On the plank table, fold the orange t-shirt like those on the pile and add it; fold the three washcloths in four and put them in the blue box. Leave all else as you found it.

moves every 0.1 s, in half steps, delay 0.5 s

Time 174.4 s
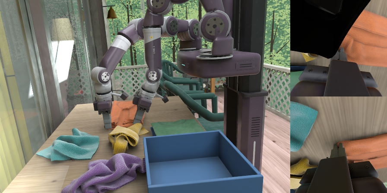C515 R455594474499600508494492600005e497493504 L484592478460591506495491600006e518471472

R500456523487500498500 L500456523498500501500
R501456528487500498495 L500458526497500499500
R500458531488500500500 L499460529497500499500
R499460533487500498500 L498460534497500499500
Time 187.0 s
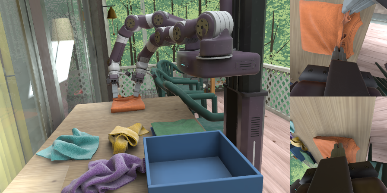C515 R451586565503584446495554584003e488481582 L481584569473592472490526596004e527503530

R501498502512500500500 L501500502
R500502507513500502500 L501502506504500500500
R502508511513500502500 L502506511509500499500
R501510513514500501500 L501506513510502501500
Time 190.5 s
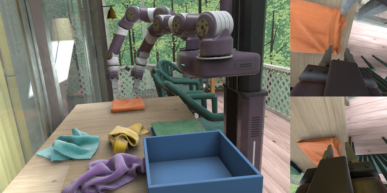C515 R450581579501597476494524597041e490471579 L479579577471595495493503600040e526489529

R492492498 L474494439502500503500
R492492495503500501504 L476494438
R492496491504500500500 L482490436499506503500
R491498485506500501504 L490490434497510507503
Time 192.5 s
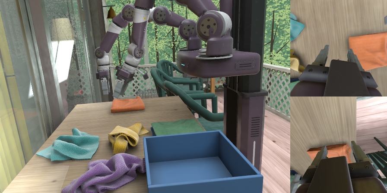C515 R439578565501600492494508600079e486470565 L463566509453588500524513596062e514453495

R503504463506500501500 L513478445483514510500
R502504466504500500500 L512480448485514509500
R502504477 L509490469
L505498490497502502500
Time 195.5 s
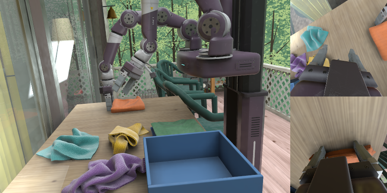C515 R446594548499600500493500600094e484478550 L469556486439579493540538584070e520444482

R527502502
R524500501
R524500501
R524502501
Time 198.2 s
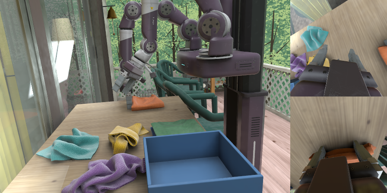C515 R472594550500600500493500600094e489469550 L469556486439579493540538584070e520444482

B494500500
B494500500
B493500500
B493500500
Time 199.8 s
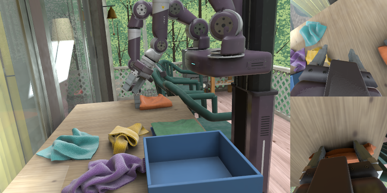C515 R484594550500600500493500600094e500469551 L480556487439579493540538584070e531444483

B490500500
B490500500
B490500500
B490500500
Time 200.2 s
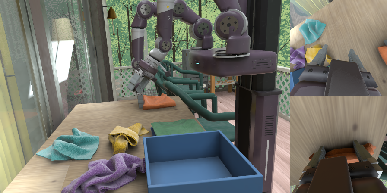C515 R489594550500600500493500600094e505469551 L485556487439579493540538584070e536444483

B491500501
B491500501
B492500500
B493500500
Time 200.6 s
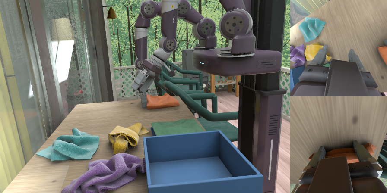C515 R493594551500600500493500600094e509469552 L489556487439579493540538584070e540444484

B493500500
B494500500
B495500500
B495500500
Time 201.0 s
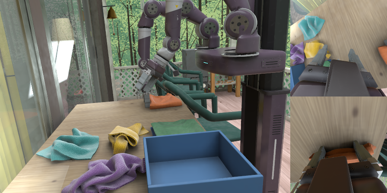C515 R497594551500600500493500600094e513469552 L494556487439579493540538584070e544444484

B496500500
B497500500
hold
B499500500
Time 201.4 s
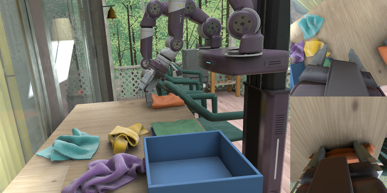C515 R500594551499600500493500600094e516469552 L496556488439579493540538584070e547444484

hold
B497500500
B493500500
R504500500 B490501500
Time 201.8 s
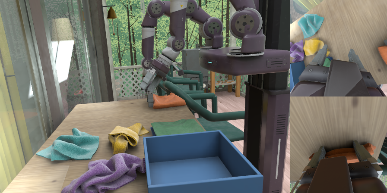C515 R501594551499600500493500600094e518469552 L498556488439579493540538584070e549444484

B489501500
B488500500
B488500500
B489500500
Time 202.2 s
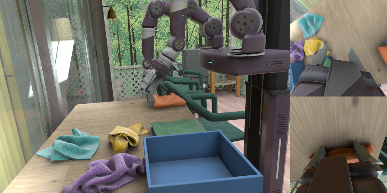C515 R502594551500600500493500600094e519469552 L499557488439579493540538584070e550444484

B492500500
hold
hold
hold
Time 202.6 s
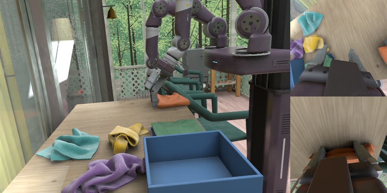C515 R507594551500600500493500600094e523469552 L504556488439579493540538584070e554444484

hold
hold
R497476499500500500497 L503500501497508502500
R490454499 L500500500490516504500
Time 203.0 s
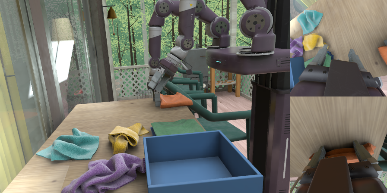C515 R510594551499600500493500600094e527469552 L507556488439579493540538584070e558444484

R487444498 L500500500489520505500
R490446499499500498497 L501500502490518504500
R495458503499488498500 L504500507491516505500
R499468506500474500500 L507498512491516505500
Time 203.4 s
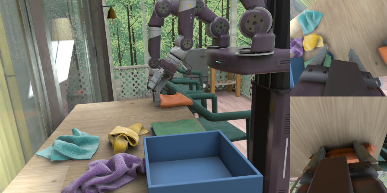C515 R510594551500600500493500600094e527469552 L506556488439579493540538583070e558444484

R502474508500468500500 L507498515492516502500
R504474510500468500497 L506498513492516502500
R504476510500468500500 L506498513493516504500
R502474508500468500500 L507498515491516505500
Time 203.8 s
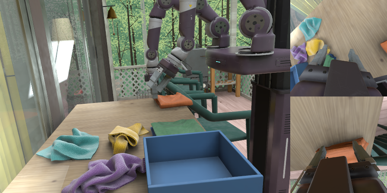C515 R507582551500600500492500600088e531459553 L506556488436577496550546574070e558445484

R502474508502468499500 L507498515491514505500
R502474508500468500495 L507498512492514502500
R502476508500470500500 L506496513492516502500
R505476509500470500500 L506496513493516504500
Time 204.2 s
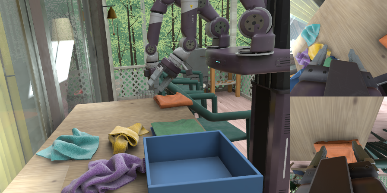C515 R507575553499600500469500595085e534454554 L508555491433575499557552564070e558445486

R509478511500466500500 L507500512491514505500
R510482513500466500497 L506502510491512505500
R513486513500466500500 L506502510492512502500
R513486513500466500500 L508502509492510502500
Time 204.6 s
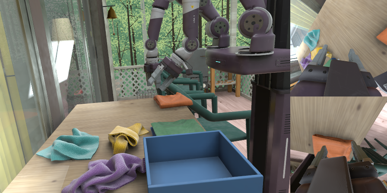C515 R508569555499600500447500585080e537449555 L509555494431573502562557554070e559445487

R515486512502466499500 L508502509493510504500
R516486514502466499497 L508502509493512504500
R514486515500466500500 L506502510491512505500
R513484513500466500500 L506500510491512505500
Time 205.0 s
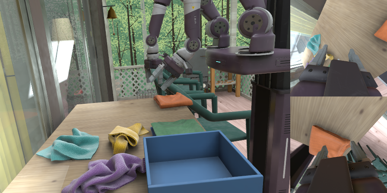C515 R509565558499600500427500569077e540445557 L510554497429570504565562544070e560446489

R515486512500466500500 L506500510492512502500
R513486513500466500500 L508500509492512502500
R513486513500466500500 L508502509493512504500
R513484513500466500496 L506502510491512505500
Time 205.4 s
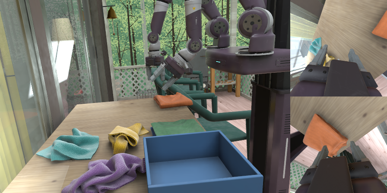C515 R512561561500600500412500547074e543442559 L511554499428569506566566535070e561447490

R515486512500466500500 L506502510491510505500
R513486513500468500500 L505502509493510504500
R507492507502480499500 L505502504
hold
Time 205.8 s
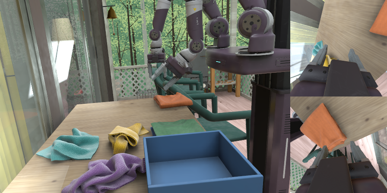C515 R515558564499600500403500523074e547439561 L513554502427567509567570524070e561447492

R502502499500500500500 L502500499500500500500
L500500500
hold
hold
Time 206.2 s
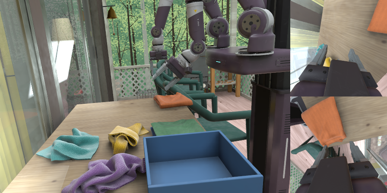C515 R517554567499600500400499498070e551436562 L514554504425565511566574515070e562448494

hold
R485520495
R470540493500498500500 L502502499
R463548493
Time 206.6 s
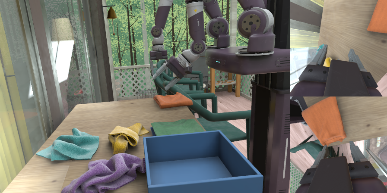C515 R518554567500600500400500497070e551436562 L514554504425565511566574515070e562448494

R463546493500498500500
R465546493500498500500
R465548493
R463548493501498502500
R463546493
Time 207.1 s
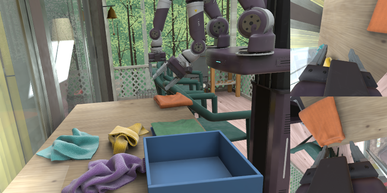C515 R514558566500600500400500497070e547439562 L514554504425565511566574515070e562448494

R464546492500498500500
R467546492
R475546494499498503500
R485546498
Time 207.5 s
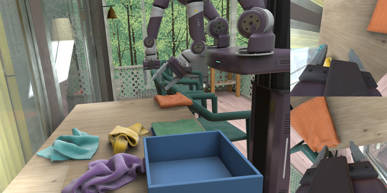C515 R506568565501600500400501496070e537449562 L514554504425565511566574515070e562448494

R490544499
R493544500
R493544500
R494542499
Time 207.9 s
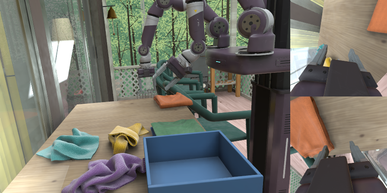C515 R498579563502600500400502494070e530459561 L514554504425565511566574515070e562448494

R504526500
R516510499
R522500501
R522500501
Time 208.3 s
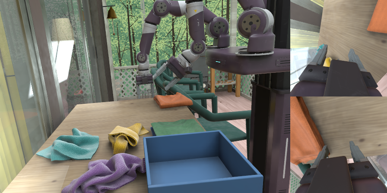C515 R496588563501600500400501494070e526468561 L514554504425565511566573515070e562448494

R520500502
R522502501
R522502501
R523502500
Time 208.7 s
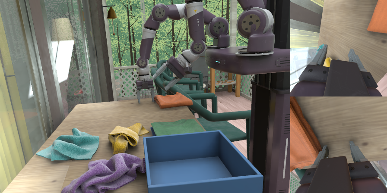C515 R496594563500600500400500494070e524473561 L514554504425565511566573515070e562448494

R522500501
R520498502
R510490501
R498478501
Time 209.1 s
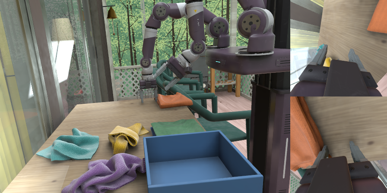C515 R500594563500600500400500494070e525471561 L514554504425565511566573515070e562448494

R494472501
R494472501
R494472501
R496468500
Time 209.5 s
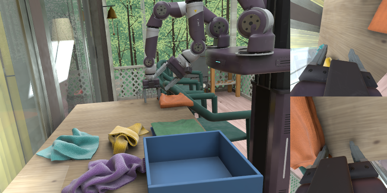C515 R505594563500600500400500494070e526470562 L514554504425565511566573515070e562448494

R507456503499500503500
R515440505500500507500
R522434505501500509500
R522434505500500507500
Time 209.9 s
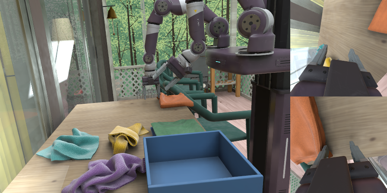C515 R504588564500600500400500494070e528465562 L514554504425565511566574515070e562448494

R522434505498500508500
R522438505498500508500
R514464503
R506490501
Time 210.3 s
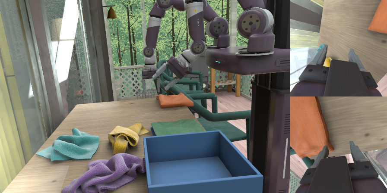C515 R505578565497600500400497494070e533456562 L514554504425565511566573515070e562448494

hold
hold
hold
hold
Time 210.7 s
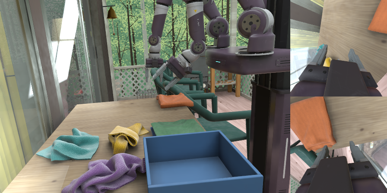C515 R509563566490599499401490494070e544443563 L514554504425565511566573515070e562448494

B497500500
B489498500
B478496500
B466494500
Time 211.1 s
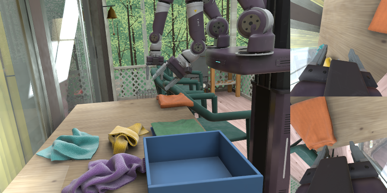C515 R510562566490600499401490494070e545442563 L514554504425565511566573515070e562448494

R507498500 B456492500
B448490499
B442489499
B438488500
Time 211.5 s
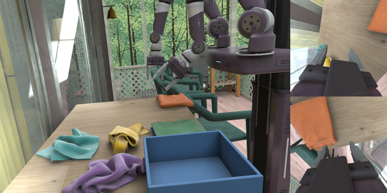C515 R511562566491600499401491494070e547442563 L515555504425566511566573515070e564448495

B437488500
B438489499
B442490499
B447490500
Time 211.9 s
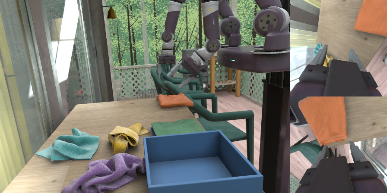C515 R530562571490600499401490494070e565442568 L534554509425565511566573515070e582448499

B453491500
B463493500
B474496500
B486498500
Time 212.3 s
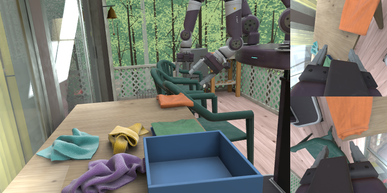C515 R557562578490600499401490494070e592442574 L561554516425565511566574515070e609448506

hold
hold
hold
hold
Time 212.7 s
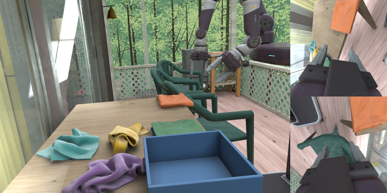C515 R577562583490599499401490494070e612442579 L581554521425565511566574515070e629448511

hold
R492506491503500512500 L497506502499500503500
R482510483506500522503 L489514505497500507500
R480510479504500526500 L487516506495500508500
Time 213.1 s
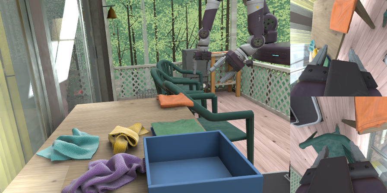C515 R580562583490600499401490494070e616442580 L584554521425565511566574515070e632448512

R479508478501500528500 L487514506495500508503
R480510479499500529500 L488514507497500507500
R480510479499500529500 L486514508498500508500
R479510478499500529500 L487516506498500508500
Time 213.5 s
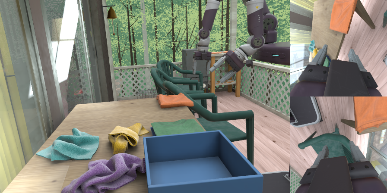C515 R579562583487599500401487494070e616442580 L584555522425565511566574514070e632449512

R479510478498500527503 L487514506497500507500
R480510479498498527500 L487514506497500507500
R480512482498498527500 L486516508495500508500
R484516489499500529500 L485522514495500510503
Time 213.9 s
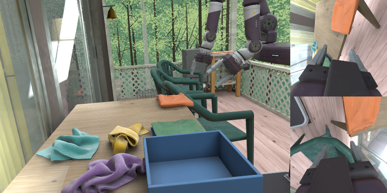C515 R574564578467595502406468494073e615444576 L580558523421561509562578512073e629454516

R486518497499500529500 L482526520495500510500
R489520502497498530500 L479528523495498510500
R489520502496498531503 L480528524495498510505
R491520501495498529500 L480528524493500511500
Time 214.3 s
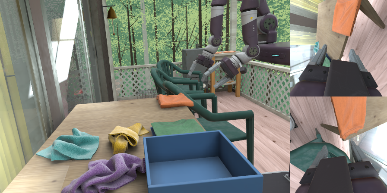C515 R570566574449586500414449494076e613448574 L577561525418557507557581511073e627460519

R490520499496500528500 L479528523493500511500
R488520500497500530500 L480528521495500510500
R489520502497498530500 L480528521495500510500
R489520502497498530500 L480528524495500510500
